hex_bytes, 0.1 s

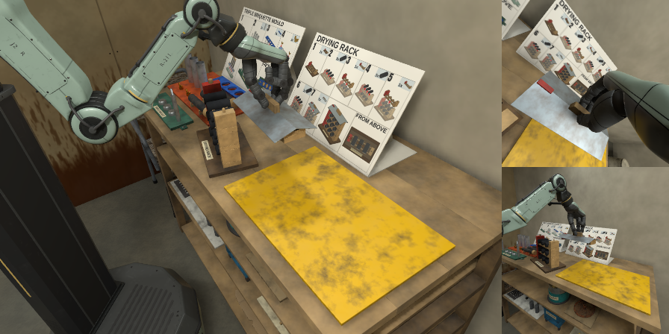R 9 407 793, 10 98 -19, 91 -1 41, 9, tips 19 41 149, 30 69 150, 8 69 149, -14 51 67. Base. Camera 656, -6 61 79, 100 9 0

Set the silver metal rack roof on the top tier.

92778E77F8117ED84FFFF800800800800800800800800800800800800800800800
